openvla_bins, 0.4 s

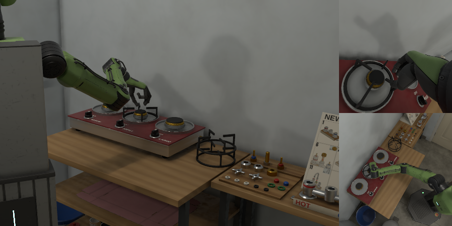R -135 -47 2102, 13 94 32, 97 -19 15, 22, tips 15 28 124, 23 66 125, 6 65 125, -10 40 66. Base. Camera 1559, 2 -95 -30

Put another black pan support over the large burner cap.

128 128 128 128 128 128 58 128 128 128 128 128 128 128 128 128 128 128 128 128 128 117
